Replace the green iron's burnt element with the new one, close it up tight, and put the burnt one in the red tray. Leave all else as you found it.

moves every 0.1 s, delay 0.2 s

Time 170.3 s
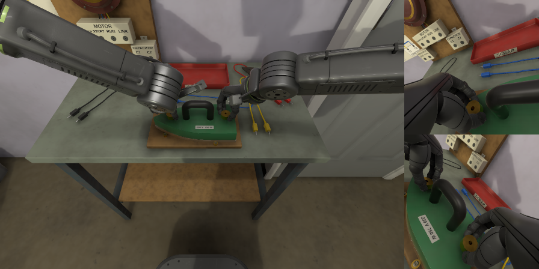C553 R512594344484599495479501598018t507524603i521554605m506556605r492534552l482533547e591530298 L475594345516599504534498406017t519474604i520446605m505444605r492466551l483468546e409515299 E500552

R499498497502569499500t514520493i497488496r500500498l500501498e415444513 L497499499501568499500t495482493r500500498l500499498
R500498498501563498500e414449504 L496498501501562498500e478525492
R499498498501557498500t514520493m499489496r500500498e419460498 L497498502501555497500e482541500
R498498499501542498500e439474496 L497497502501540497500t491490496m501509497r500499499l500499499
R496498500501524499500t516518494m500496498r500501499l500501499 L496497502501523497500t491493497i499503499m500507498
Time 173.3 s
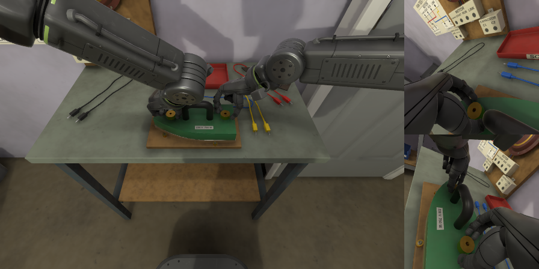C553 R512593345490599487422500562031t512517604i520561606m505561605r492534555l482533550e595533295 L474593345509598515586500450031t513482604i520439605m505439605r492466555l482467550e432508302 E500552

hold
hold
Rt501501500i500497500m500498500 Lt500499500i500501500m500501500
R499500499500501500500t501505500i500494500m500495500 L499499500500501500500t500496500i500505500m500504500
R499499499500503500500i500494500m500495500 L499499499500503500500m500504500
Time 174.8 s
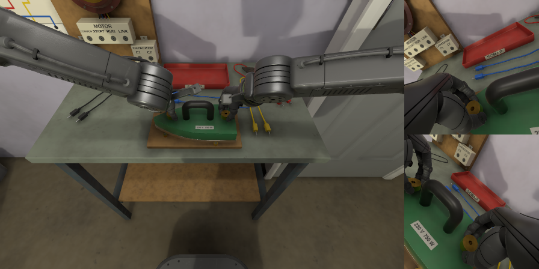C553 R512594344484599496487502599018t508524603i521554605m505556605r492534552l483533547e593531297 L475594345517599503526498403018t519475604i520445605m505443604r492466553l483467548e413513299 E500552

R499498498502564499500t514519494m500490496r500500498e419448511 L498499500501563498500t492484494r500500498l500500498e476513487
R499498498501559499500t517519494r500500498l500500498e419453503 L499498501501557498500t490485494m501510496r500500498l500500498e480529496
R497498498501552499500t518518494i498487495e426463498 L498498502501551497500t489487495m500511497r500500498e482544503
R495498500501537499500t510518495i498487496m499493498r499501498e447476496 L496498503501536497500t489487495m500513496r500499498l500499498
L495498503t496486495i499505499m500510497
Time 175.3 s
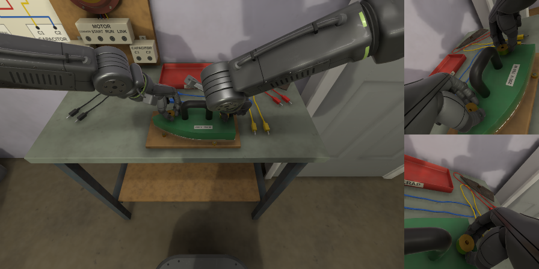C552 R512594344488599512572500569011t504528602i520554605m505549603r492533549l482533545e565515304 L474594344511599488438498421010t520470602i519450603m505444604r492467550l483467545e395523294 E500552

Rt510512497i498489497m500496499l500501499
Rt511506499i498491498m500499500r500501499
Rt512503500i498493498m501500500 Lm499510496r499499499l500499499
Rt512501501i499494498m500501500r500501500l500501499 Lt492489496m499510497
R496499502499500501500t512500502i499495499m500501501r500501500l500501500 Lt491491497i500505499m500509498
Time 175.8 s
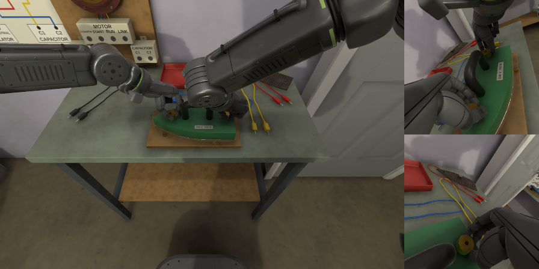C552 R512594344493599515587499550009t501530601i520553606m505549603r492535547l482534543e552509303 L474594345511599486421500439008t524468602i519450604m505445605r492465548l482466543e392533295 E500552

Rt511499502i499496499m500502501r500501501l500500501 Lt492494498i500503499m500507498l500500501
R496499502t510494502i499503500m500508502r500500503l501499503e497496498 Lt492504501i500495501m501499499r500501502
R496498501500499501500t509488501i500511499m501515501r500499506l501498505e495494497 L496498502500499500500t490516502i501486501m500490500r500501506l500501504
R496497501500498501500t508487501i500514500m500515501r500499504l500499503 L496497502500498500500t490520502i501483501m500487500r500501504l501502506
R498495499500496500500t505489500i500511500 L498495500500495500500t489518500i500485500m500488500r500500503
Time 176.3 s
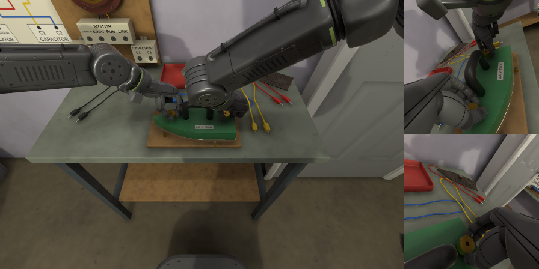C552 R512594345492599515587499550025t509520604i520557606m505558605r492535550l482534546e552508303 L474594345511599486421500438019t521475604i520444605m505442605r491466550l482466544e392533295 E500552

R501492498500492500500t502494500r500500502l500500501 L501491498500492500500t495510500i500493500m500495500r500500502
R502489498500486500500t500498500l500499502 L502489497500486500500t498503500i500498500
R502489499500479501500 L501488498500479500500t501499500i500501500r500500502l500500501
R501490499499477501500r500500502 L501490499500477500500r500500502
R501491499499478500500l500500501 L501490499500479500500
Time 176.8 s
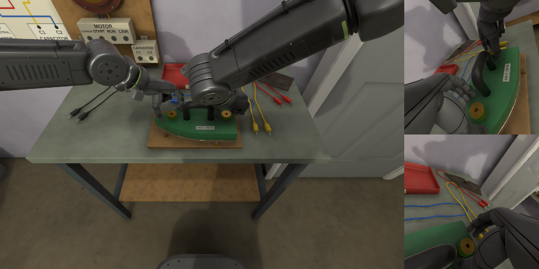C553 R512591344491599514581499559045t513510604i520568606m505568606r492534554l482533549e554506301 L474591345512598488429500430047t512491605i520431605m505432605r492466554l482468549e392530293 E500552

R501489500500479500500 L501489499500480500500
R501487500500478500500e521494490 L499487498500478500500
R503484502501475498500 L492483497500478497500
R505482506501472494500e527499491 L479478496502481492500e480497478
R507481511503470489500e530508496 L463474494504488486500e460512460
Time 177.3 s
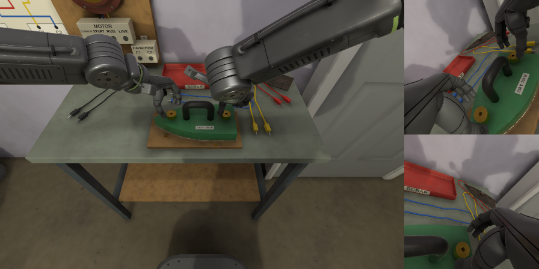C553 R512587345487599510557500582045t512510605i520568606m505568606r492534555l482532550e563503297 L474587345516598492454500411045t513490604i520432605m505432605r492466555l482468550e394523291 E500552

R510481516504470484500e524508497 L448473492507496480500e445534443
R512483519506472481500e519508498 L438473490509502477500e443548431
R513484520506473480500e517508498 L434474490509505476500
R513485519506474481500e518511500 L436476491509506477500
R513487517505477483500e518512500 L443478492509505480500
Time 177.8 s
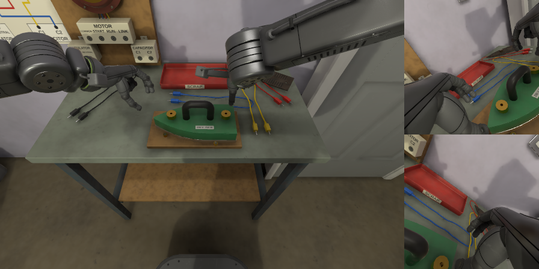C553 R516579351502599511517489598045t512510605i520568606m505568606r492534555l482532550e573504294 L457576343539592502467516407045t513490604i520432605m505432605r492466555l482468550e377530274 E500552

R512489515505480485500e514509500 L452481493508504483500
R510491512504484488500 L461484495506504486500
R507493508503488491500 L472488496504503489500
R504496504
hold
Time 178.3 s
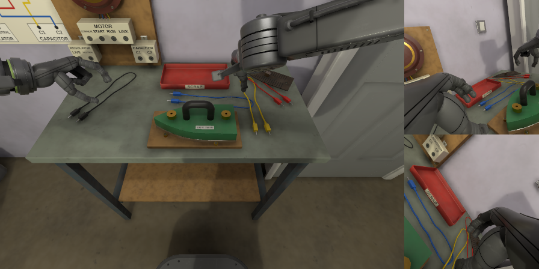C552 R521574358519596521484482597045t512510605i520568606m505568606r492534555l482532550e580508294 L435568340563578508468535412045t513490604i520432605m505432605r492466555l482468550e367546251 E500552

R502499500
L501499499
hold
hold
hold
L502499499
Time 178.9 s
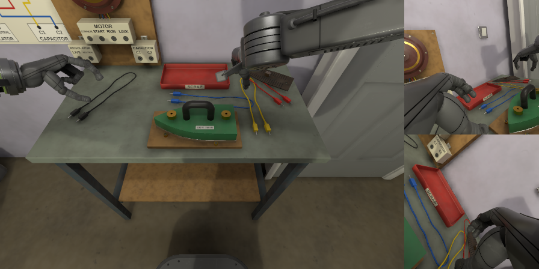C553 R522574359521595523479482596045t512510605i520568606m505568606r492534555l482532550e581508294 L433567340566575508468537413045t513490604i520432605m505432605r492466555l482468550e367547249 E500552

R502500499
hold
L502499499
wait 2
L501499499501500500500
hold
Rt500498500i499503500m500496498
Rt500492501i497510501m499482490
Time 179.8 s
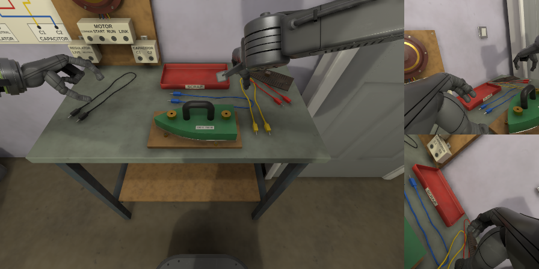C553 R522574359521595523479482596045t512510605i520568606m505568606r492534555l482532550e581508294 L433567340566575508468537413045t513490604i520432605m505432605r492466555l482468550e367547249 E500552

Rt500485500i495517499m500472474
Rt500482499i494517498m500475466
Rm501488471
Rm501497482
Rm500499492
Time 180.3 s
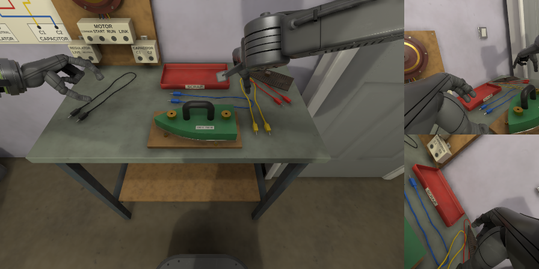C553 R522574359521595523479482596056t512494604i514586605m505538576r492534555l482532550e581508294 L433567340566575508468538413045t513490604i520432605m505432605r492466555l482468550e367547249 E500552

Rm500499496
R502500500t500507501i499498501m500499498
R506503506501497498500t500512501i499493501e505509503
R512508515502494495500t501515501i500489501e510517505
R519513525503489492500t500512500i500488500e515525507
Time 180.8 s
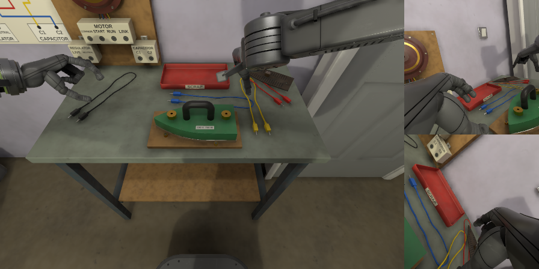C552 R522574359521595523479482596056t512493604i513587604m505537563r492534555l482532550e581508294 L433567340566575508468538413045t513490604i520432605m505432605r492466555l482468550e367547249 E500552

R525517533503486490500t500512500e517530508
R530520540504483488500t500513500i500492499e519535508
R534523545505481486500t500508500i500489500e517537508
R536525548505480485500i500488500e511533508
R537526549505479485500t500502500i500495500e508533508
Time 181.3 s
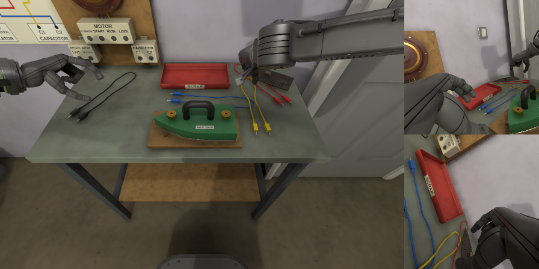C553 R531580372529591530460482590028t513514605i513571605m505536562r492534555l482532550e587517296 L433566340566575508468538413045t513490604i520432605m505432605r492466555l482468550e366547249 E500552

R537525549506479485500t500502500i500496500e503530509
R537525549506479485500t500503499i500495499e500531510
R536524547506480485500t501518496i502480496m500500498r500500498l501501499e495530512
R534523544505481486500t500504500i500496500m500501500r500499500l501500500e492531513
R530520539505483488500t500497501i500504501m500500501e488526513
